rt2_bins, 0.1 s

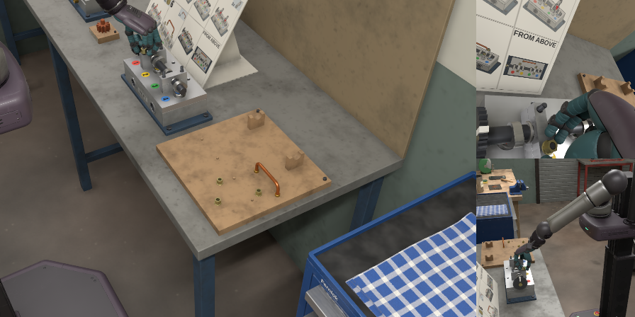R 503 177 117, -2 1 -100, 80 -60 -2, 20, tips 15 29 124, 23 64 125, 6 64 125, -10 40 66, -22 39 60. Base. Camera -12 -1066 971, 41 60 -69, 84 -53 3

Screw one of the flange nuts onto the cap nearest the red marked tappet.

0 128 128 128 127 129 155 201 128 128 128 128 128 128 128 128 128 128 128 128 128 128 128 128 128 128
